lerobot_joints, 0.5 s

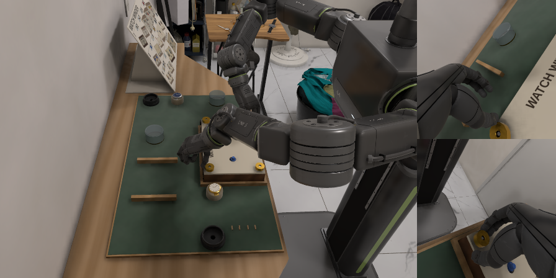R joints 97 57 -113 120 121 -56 -73, 356 -140 887, 0 0 -100, -49 87 0, 33, tips 13 17 104, 20 62 105, 5 62 105, -8 33 55, -18 33 50. L joints 105 29 -123 109 53 -47 80, 532 50 887, 0 0 -100, -94 35 0, 32, tips 8 -17 104, 20 -62 105, 5 -62 105, -8 -34 55, -18 -33 50. Torso joints 683. Base. Camera 552 684 1539, -6 -74 -67, -100 6 3
{"right_j1.pos": 97.0, "right_j2.pos": 56.7, "right_j3.pos": -113.5, "right_j4.pos": 120.1, "right_j5.pos": 121.0, "right_j6.pos": -56.0, "right_j7.pos": -72.8, "right_grip.pos": 41, "right_thumb_x.pos": 12.9, "right_thumb_y.pos": 16.6, "right_thumb_z.pos": 104.2, "right_index_x.pos": 19.6, "right_index_y.pos": 62.3, "right_index_z.pos": 105.2, "right_middle_x.pos": 5.2, "right_middle_y.pos": 62.2, "right_middle_z.pos": 105.3, "right_ring_x.pos": -8.2, "right_ring_y.pos": 33.4, "right_ring_z.pos": 55.3, "right_little_x.pos": -17.6, "right_little_y.pos": 32.5, "right_little_z.pos": 50.2, "left_j1.pos": 104.9, "left_j2.pos": 29.1, "left_j3.pos": -122.8, "left_j4.pos": 108.6, "left_j5.pos": 52.9, "left_j6.pos": -46.8, "left_j7.pos": 79.6, "left_grip.pos": 40, "left_thumb_x.pos": 8.3, "left_thumb_y.pos": -17.1, "left_thumb_z.pos": 104.5, "left_index_x.pos": 20.4, "left_index_y.pos": -61.9, "left_index_z.pos": 105.3, "left_middle_x.pos": 5.5, "left_middle_y.pos": -61.7, "left_middle_z.pos": 105.0, "left_ring_x.pos": -7.9, "left_ring_y.pos": -33.7, "left_ring_z.pos": 55.1, "left_little_x.pos": -17.9, "left_little_y.pos": -32.8, "left_little_z.pos": 50.1, "t1.pos": 682.5, "forward.pos": 0.0, "left.pos": 0.0, "turn_left.pos": 0.0}

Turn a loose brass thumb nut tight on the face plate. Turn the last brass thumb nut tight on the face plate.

{"right_j1.pos": 97.1, "right_j2.pos": 56.5, "right_j3.pos": -113.5, "right_j4.pos": 120.2, "right_j5.pos": 120.9, "right_j6.pos": -55.9, "right_j7.pos": -72.4, "right_grip.pos": 41, "right_thumb_x.pos": 13.1, "right_thumb_y.pos": 16.9, "right_thumb_z.pos": 104.2, "right_index_x.pos": 19.5, "right_index_y.pos": 62.2, "right_index_z.pos": 105.2, "right_middle_x.pos": 5.2, "right_middle_y.pos": 62.3, "right_middle_z.pos": 105.3, "right_ring_x.pos": -8.3, "right_ring_y.pos": 33.4, "right_ring_z.pos": 54.5, "right_little_x.pos": -17.4, "right_little_y.pos": 32.4, "right_little_z.pos": 50.3, "left_j1.pos": 105.5, "left_j2.pos": 35.2, "left_j3.pos": -123.6, "left_j4.pos": 115.0, "left_j5.pos": 49.5, "left_j6.pos": -47.8, "left_j7.pos": 80.3, "left_grip.pos": 43, "left_thumb_x.pos": 14.1, "left_thumb_y.pos": -13.5, "left_thumb_z.pos": 104.8, "left_index_x.pos": 20.4, "left_index_y.pos": -62.0, "left_index_z.pos": 105.3, "left_middle_x.pos": 5.4, "left_middle_y.pos": -61.7, "left_middle_z.pos": 105.0, "left_ring_x.pos": -8.0, "left_ring_y.pos": -33.8, "left_ring_z.pos": 55.1, "left_little_x.pos": -17.8, "left_little_y.pos": -32.8, "left_little_z.pos": 50.2, "t1.pos": 682.5, "forward.pos": 0.0, "left.pos": -0.3, "turn_left.pos": -0.1}
